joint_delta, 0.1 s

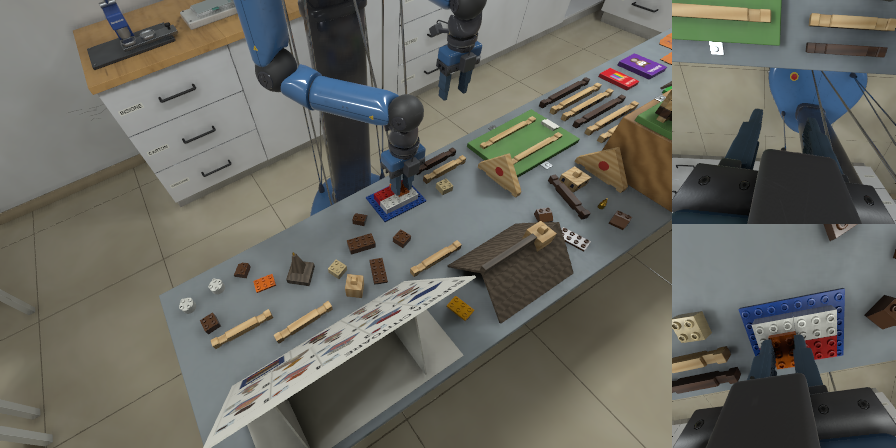R joints -39 -8 97 0 -90 34, 319 -24 45, 1 0 -100, 8 -100 0, 25. L joints -2 -46 139 0 -94 2, 164 213 151, 0 0 -100, 0 -100 0, 50. Torso joints 747. Base. Camera 864 -355 750, -58 15 -80, 39 92 -11

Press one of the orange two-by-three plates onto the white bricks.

R501504473500523500475 L504504499500495496500 B500500500
